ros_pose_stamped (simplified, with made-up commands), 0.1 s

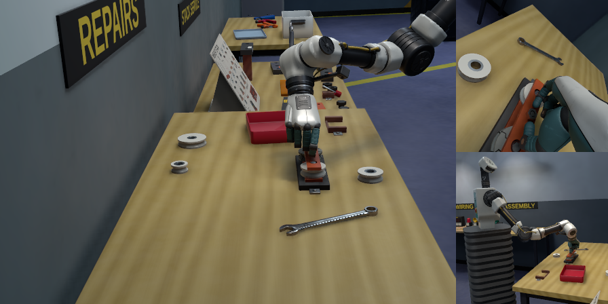R 529 -346 47, -1 0 -100, 67 74 -1, 14, tips 17 26 106, 17 67 108, 7 43 68, -10 40 60, -22 40 54. Base. Camera 1541 541 534, -62 -71 -33, -75 66 -4
pose: {position: {x: 0.5288, y: -0.3459, z: 0.0473}, orientation: {x: -0.362, y: -0.932, z: 0.002, w: 0.004}}
gripper: {position: 0.0142}
thumb: {thumb_x: 0.0168, thumb_y: 0.0258, thumb_z: 0.1064}
index: {index_x: 0.0172, index_y: 0.0670, index_z: 0.1080}
middle: {middle_x: 0.0066, middle_y: 0.0431, middle_z: 0.0683}
ring: {ring_x: -0.0100, ring_y: 0.0404, ring_z: 0.0597}
little: {little_x: -0.0215, little_y: 0.0396, little_z: 0.0540}
base: {forward: 0.0000, left: 0.0000, turn_left: 0.000}

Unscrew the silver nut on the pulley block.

pose: {position: {x: 0.5278, y: -0.3462, z: 0.0477}, orientation: {x: -0.562, y: -0.827, z: 0.002, w: 0.001}}
gripper: {position: 0.0127}
thumb: {thumb_x: 0.0169, thumb_y: 0.0266, thumb_z: 0.1059}
index: {index_x: 0.0170, index_y: 0.0674, index_z: 0.1080}
middle: {middle_x: 0.0066, middle_y: 0.0430, middle_z: 0.0725}
ring: {ring_x: -0.0101, ring_y: 0.0400, ring_z: 0.0633}
little: {little_x: -0.0209, little_y: 0.0390, little_z: 0.0558}
